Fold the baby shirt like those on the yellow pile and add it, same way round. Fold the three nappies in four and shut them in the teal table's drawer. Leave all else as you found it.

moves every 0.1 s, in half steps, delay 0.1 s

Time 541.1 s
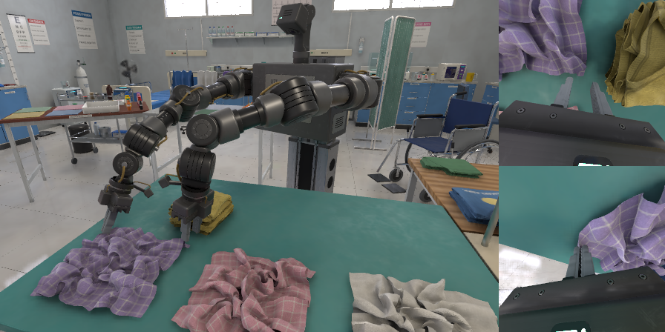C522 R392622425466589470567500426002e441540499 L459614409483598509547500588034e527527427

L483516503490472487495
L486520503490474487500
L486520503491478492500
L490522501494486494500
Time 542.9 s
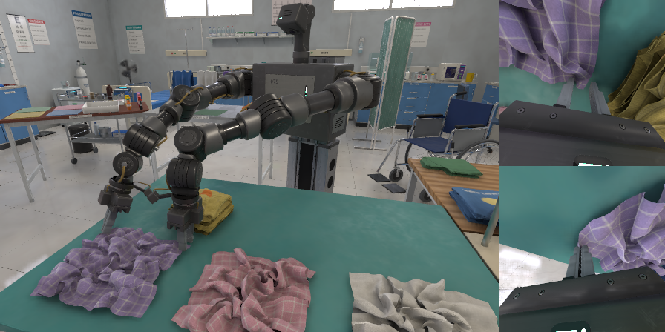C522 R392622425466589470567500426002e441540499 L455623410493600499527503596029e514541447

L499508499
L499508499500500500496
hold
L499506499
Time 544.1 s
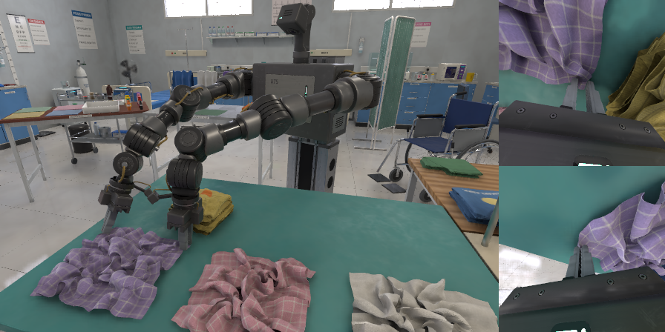C522 R392622425466589470567500426002e441540499 L455623410492600499527503596017e514541447

L500506500
L500506500500500500495
hold
hold
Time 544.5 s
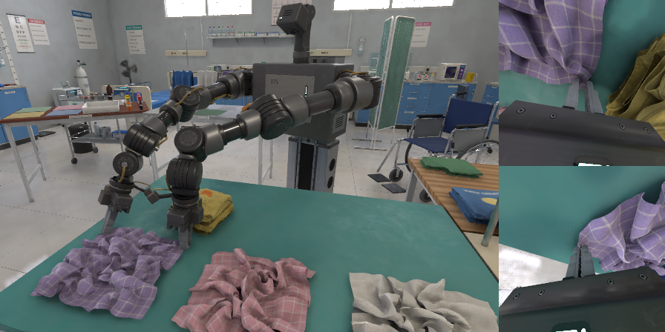C522 R392622425466589470567500426002e441540499 L455623410492600499527504596013e514541447

hold
L500506500501500499497
L500506500501500499505
hold
L500506500500500500500
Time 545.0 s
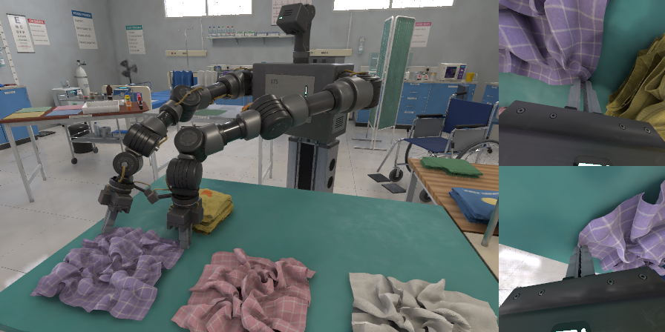C522 R392622425466589470567500426002e441540499 L455623410492600499527503596008e514541447

L500506500500500500505
hold
hold
hold
L500506500500500500490
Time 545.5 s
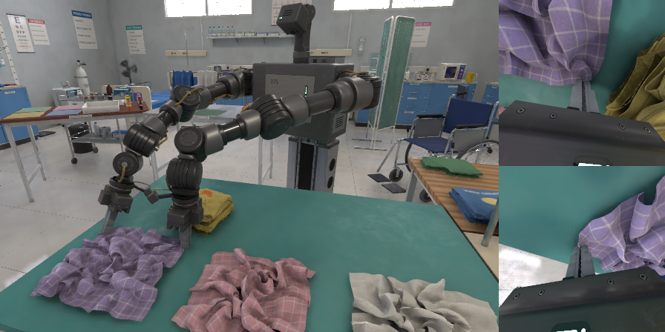C522 R392622425466589470567500426002e441540499 L455623410492600499526504596004e514541447

hold
hold
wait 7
R500504500 L501500499
R500498500500500497500 L500496497500502503500e508480477
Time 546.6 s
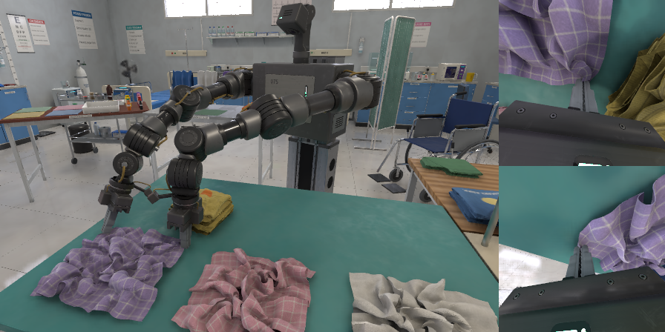C522 R392622425466589470567500426002e441540499 L455623410492600498526504596002e514541447

R500490503 L500488497499502504500
R500480503499502496500 L500478497497502506500
R503472503497504497500 L500470500497502506500
R501468504499506496500 L501466499499504507500
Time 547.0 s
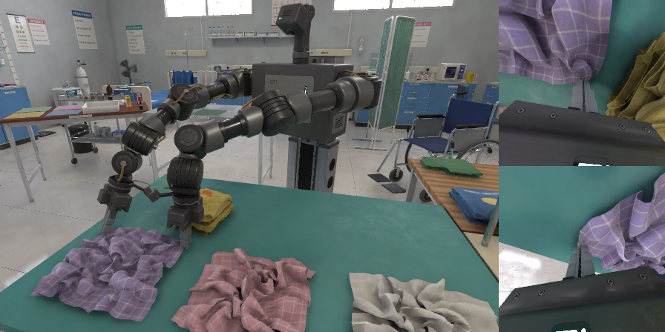C522 R392621425467590470567499426002e439538500 L455622409490599498527505596002e516537442

R501468504499506496500 L501468499499504507500
R501466501497504494500 L500468497499504507500
R501468501496506496500 L500468497499502507500
R501470504494506494500e479484516 L500466497499502507500
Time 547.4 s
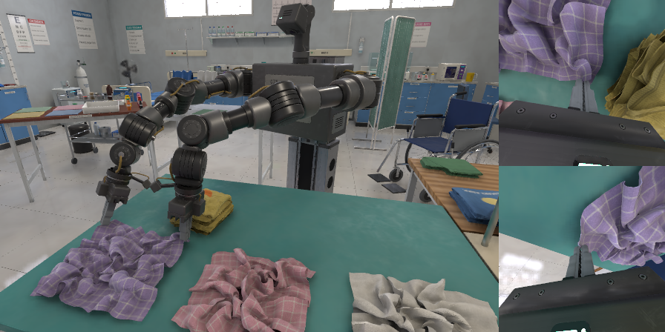C522 R393615425469590469564496423002e437533502 L455616409485599497529508595002e521530434

R500468503494508494500e483484514 L500466497499502507500
R499470504494510492500 L501466496499504507500
R501470504493510490500 L501470496500504506500
R501466504491512489500 L501466493501502507500
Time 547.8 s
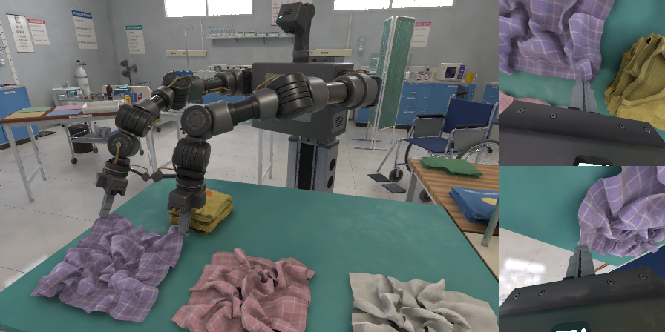C522 R392609426471590468560491421002e433529504 L455610409481598496530510595002e526524429

R500464506490514487500 L500466494501502507500
R500464506489516486500 L503464494499502507500
R500464506489518486500 L503462494499504507500
R501464504490518485500 L504462493500504506500
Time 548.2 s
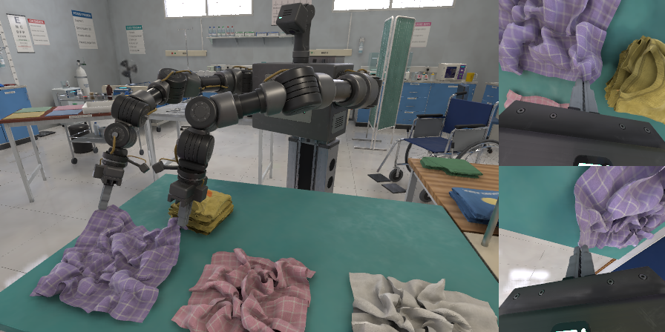C522 R392603427475590464552482417002e429525509 L455603407477597496531511594002e530520425

R500462506489518483500 L503462491501504507500
R500462506487520482500 L503460491501502507500
R500462508487520482500 L503460491500502508500
R501460507490520482500 L503458494499504507500
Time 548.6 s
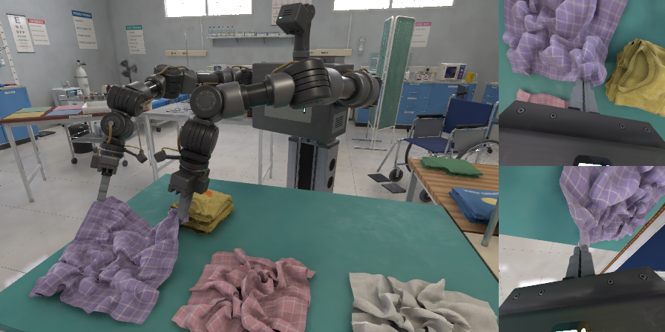C522 R393596428479590460539471413002e425522513 L456596406472596497533512594002e534516422

R501458507490520482500 L504456493499504507500
R500456506490520482500e486476523 L504456496500504508500
R499454510489520480500 L506454494499502510500
R500450511490520479500 L504450496499504510500
